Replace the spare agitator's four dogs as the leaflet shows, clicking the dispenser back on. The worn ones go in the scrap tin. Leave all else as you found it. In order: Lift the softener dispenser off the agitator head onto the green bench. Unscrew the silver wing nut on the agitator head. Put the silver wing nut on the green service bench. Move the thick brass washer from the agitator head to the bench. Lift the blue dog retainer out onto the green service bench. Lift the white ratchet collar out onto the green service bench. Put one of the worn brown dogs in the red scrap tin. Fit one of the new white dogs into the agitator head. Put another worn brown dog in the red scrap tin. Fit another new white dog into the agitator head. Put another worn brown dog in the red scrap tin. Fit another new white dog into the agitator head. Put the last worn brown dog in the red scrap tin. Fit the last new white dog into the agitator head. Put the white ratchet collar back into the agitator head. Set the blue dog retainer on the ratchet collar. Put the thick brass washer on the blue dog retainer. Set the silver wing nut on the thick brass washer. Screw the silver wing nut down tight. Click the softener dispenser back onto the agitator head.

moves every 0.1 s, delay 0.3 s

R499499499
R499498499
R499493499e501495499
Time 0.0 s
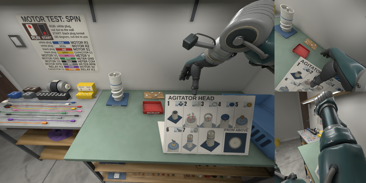C535 R553550334500600499502501600096t515488623i521606624m504606625r487607622l472604602e613541269 E500535

R498487499e501488499
R498481498e501482498
R498477498e500480499
R499474499e500480500
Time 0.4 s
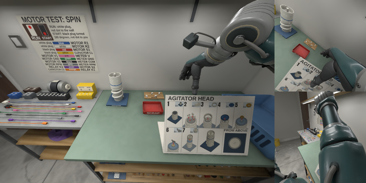C535 R553549334499600499502501600096t515488623i521606624m504606625r487607622l472604602e613542269 E500535

R499477499e500481500
R499481499e501482499
R499479499e501481499
R499479499e501480499
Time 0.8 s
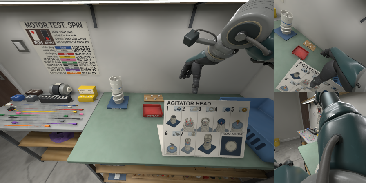C535 R553548334499600499501501600096t515488623i521606624m504606625r487607622l472604602e612541270 E500535

R499477499e501479499
R499477499e501478498
R499478498e501480498
R498481498e501482499
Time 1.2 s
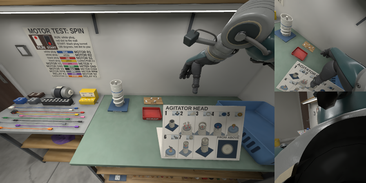C535 R553548334500600499502501600096t515488623i521606624m504606625r487607622l472604602e612541270 E500535

R498479499e501481499
R499479499e501481499
R499479499e501481498
R499482499e502483498
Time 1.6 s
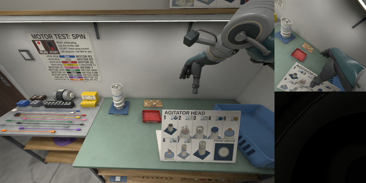C535 R553548334500600499502501600096t515488623i521606624m504606625r487607622l472604602e612542270 E500535

R499480499e501481499
R498479498e501480499
R498480498e502481498
R498486498e503484497
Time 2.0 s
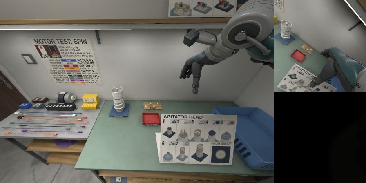C535 R553548334500600499501501600096t515488623i521606624m504606625r487607622l472604602e612541269 E500535

R499492499
hold
hold
hold
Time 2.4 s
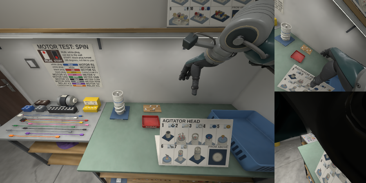C535 R553550334499600499502501600096t515488623i521606624m504606625r487607622l472604602e613542269 E500535

hold
B500500501
B501499507
B502499517
B503498530
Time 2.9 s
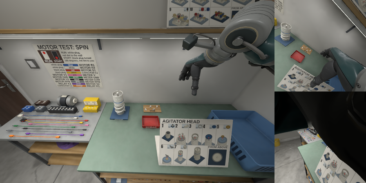C535 R553550334499600499502501600096t515488623i521606624m504606625r487607622l472604602e613541269 E500535

B504497542
B506495553
B507495562
B508495569
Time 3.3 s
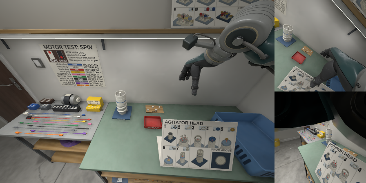C534 R553550334499600499502501600096t515488623i521606624m504606625r487607622l472604602e612541270 E500535

B508495575
B508494579
B509494581
B509494581
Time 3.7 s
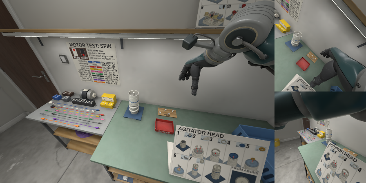C535 R553550334499600499502501600096t515488623i521606624m504606625r487607622l472604602e611541273 E500535

B509494579
B508494576
B508495570
B507495563
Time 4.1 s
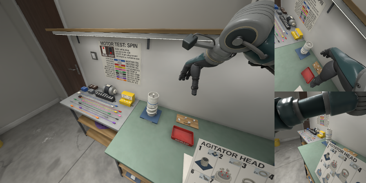C535 R553550334499600499502501600096t515488623i521606624m504606625r487607622l472604602e611541273 E500535

B506496554
B504496545
B503498533
B502498521
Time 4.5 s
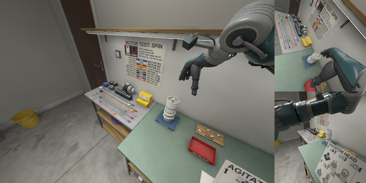C535 R553550334500600499502501600096t515488623i521606624m504606625r487607622l472604602e613541269 E500535

B501499509
hold
hold
hold
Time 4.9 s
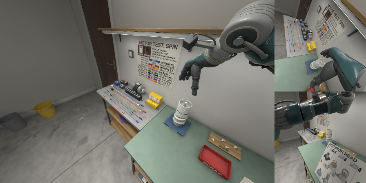C535 R553550333500600499502501600096t515488623i521606624m504606625r487607622l472604602e613541269 E500535

hold
hold
R491506495500504500500
R482514489500508500500
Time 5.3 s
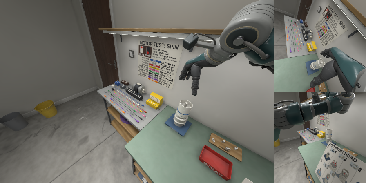C535 R553550334499600499502501600096t515488623i521606624m504606625r487607622l472604602e613541269 E500535

R472522485500512500500
R467527482500515500500
R464530481500517500500
R463530480500517500500e481483520
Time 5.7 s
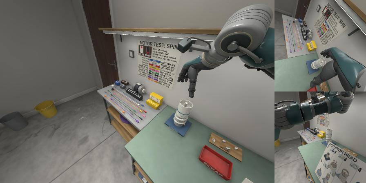C535 R549553332499600499507501600096t515488623i521606624m504606625r487607622l472604602e612541270 E500535

R462530480500517500500e476471518
R463529479501517500500e470463517
R464529480500517500500e464462518
R467527482500515500500e460462516
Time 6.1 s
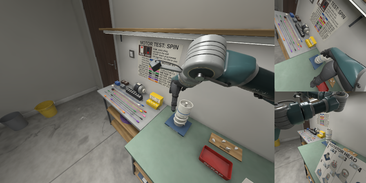C535 R534567324500600499532501595096t515488623i521606624m504606625r487607622l472604602e603534281 E500535

R474522486500512500500e464468511
R482515490500509500500e472477506
R490507494e485488503
R496502497500502501500
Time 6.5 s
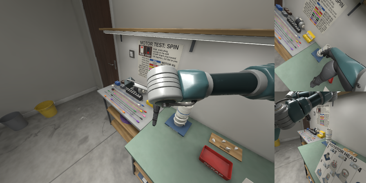C535 R522577317500600500551500586096t515488623i521606624m504606625r487607622l472604602e591522287 E500535

hold
R499500499500500500500
hold
R498499498500500500500
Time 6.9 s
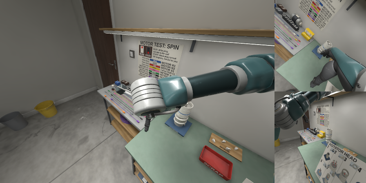C535 R518582315500600500558500581096t515488623i521606624m504606625r487607622l472604602e583515289 E500535

R498500497499501501500
R498502495499503503500
R497504493498505505500e501499497
R496505491497507506500e501496496
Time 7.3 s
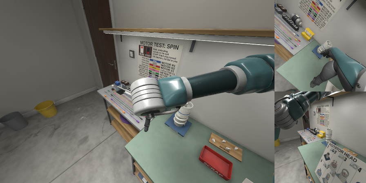C535 R517582315500600500559500581096t515488623i521606624m504606625r487607622l472604602e583515289 E500535

R494505489496509507500e500496496
R494507487495512508500e501497497
R493507486494514510500e502497496
R493507484494517511500e503496495
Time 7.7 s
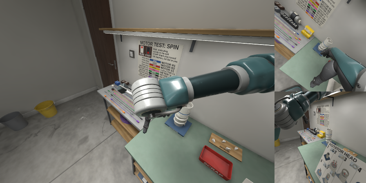C535 R516583312492600497565507576096t515488623i521606624m504606625r487607622l472604602e583514288 E500535

R492507481493519512500e503496494
R491508479491522512500e503495494
R490507478490525513500e503495494
R490505477489529512500e503495493
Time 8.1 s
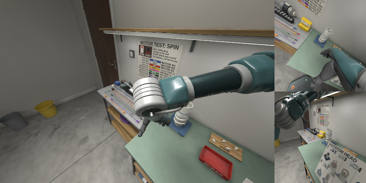C535 R513586306476597492578523559096t515488623i521606624m504606625r487607622l472604602e583512286 E500535

R489504476489532512500e503494492
R488503476487535511500e503494492
R487501475486538511500e503493492
R487499475484542510500e504493490
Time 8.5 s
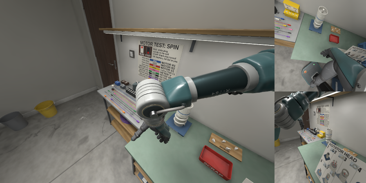C535 R509589298459591492587542527096t515488623i521606624m504606625r487607622l472604602e583510284 E500535

R486497476483545508500e504493490
R485496477481547506500e503494490
R483493478479549505500e503494490
R480491479476552504500e503494490
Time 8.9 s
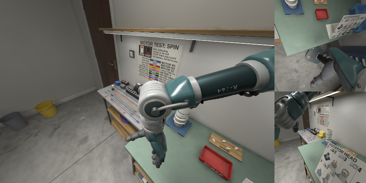C535 R504589289443582503578555471096t515488623i521606624m504606625r487607622l472604602e584507281 E500535

R477489482472555503500e502494492
R472488488468555503500e498495495
R467488498467552503500e494496500
R463491509469547504500e490498507
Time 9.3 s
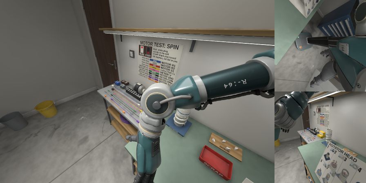C535 R496586280448583521522537410096t515488623i521606624m504606625r487607622l472604602e584502276 E500535

R462495522472543505500e486499512
R463498533475543505500e485501514
R465497544478546505500e487502512
R470495553479550505500e490502509
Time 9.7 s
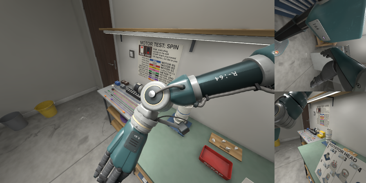C535 R483582281459590516452493412096t515488623i521606624m504606625r487607622l472604602e579500278 E500535

R478492559479554504500
R488489561479556504500
R498489557480554504500
R507493548481551504500
